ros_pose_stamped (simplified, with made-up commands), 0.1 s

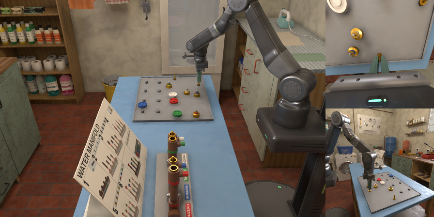R 429 -419 66, 0 0 -100, 0 -100 0, 7. Base. Camera 602 1077 791, 2 -85 -52, -100 -1 -3
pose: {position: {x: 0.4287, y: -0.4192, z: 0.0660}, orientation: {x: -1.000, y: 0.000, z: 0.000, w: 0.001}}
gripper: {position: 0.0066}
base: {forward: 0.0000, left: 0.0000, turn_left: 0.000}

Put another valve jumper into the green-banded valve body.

pose: {position: {x: 0.4360, y: -0.3901, z: 0.0911}, orientation: {x: -1.000, y: 0.000, z: 0.000, w: 0.001}}
gripper: {position: 0.0004}
